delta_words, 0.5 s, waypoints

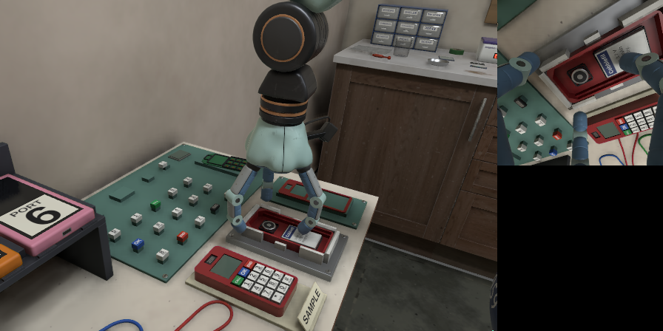R 52 309 445, -1 100 1, 5 1 -100, 88, tips 0 -53 147, 45 26 147, -45 26 147. Base. Camera 345, 3 46 89, 100 -6 0

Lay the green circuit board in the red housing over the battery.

R left 10 up 10 away 50 cw 23 tipright 2 close 32t500514499i483490492m517490492 B500500500
